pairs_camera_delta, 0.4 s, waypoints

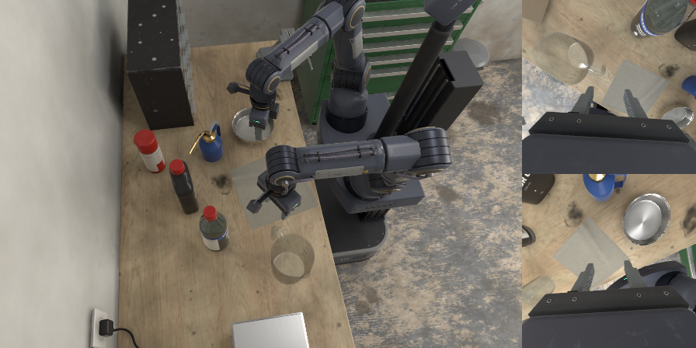R 2 -138 1132, -2 47 88, 26 -85 46, 55. L 42 87 1001, -2 47 88, -65 -67 35, 55. Camera 1143, 2 -47 -88

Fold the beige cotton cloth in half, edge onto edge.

R: position x=-41 y=+40 z=+43 rotation rx=-0.7 ry=+9.4 rz=+18.0 grip=-27 | L: position x=-21 y=+10 z=+66 rotation rx=+1.0 ry=-13.1 rz=-24.2 grip=-27
